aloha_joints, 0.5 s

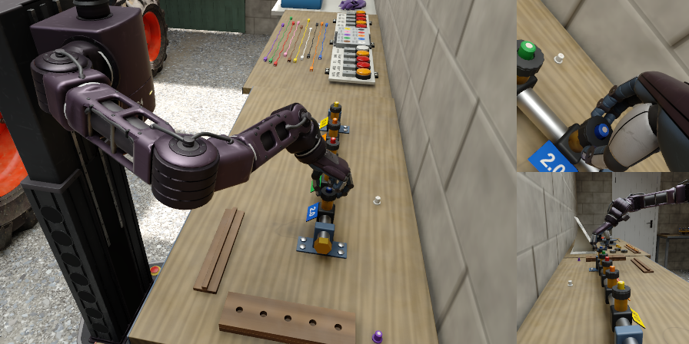R joints 82 33 -94 102 48 -66 67, 550 -45 957, -1 0 -100, 98 20 -1, 28, tips 11 17 104, 20 57 105, 5 58 105, -9 36 47, -18 35 43. Torso joints 703. Base. Camera 532 -716 1495, -16 78 -60, 98 21 0
[1.425, 0.580, -1.645, 1.779, 0.829, -1.143, 1.178, 0.34, 0.011, 0.017, 0.104, 0.020, 0.057, 0.105, 0.005, 0.058, 0.105, -0.009, 0.036, 0.047, -0.018, 0.035, 0.043, 0.703, 0.000, 0.000, 0.000]

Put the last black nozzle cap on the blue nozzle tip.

[1.761, 0.159, -2.137, 1.517, 1.277, -1.447, 2.282, 0.16, 0.015, 0.029, 0.102, 0.020, 0.051, 0.104, 0.005, 0.052, 0.103, -0.009, 0.036, 0.047, -0.018, 0.035, 0.043, 0.702, 0.000, 0.000, 0.000]
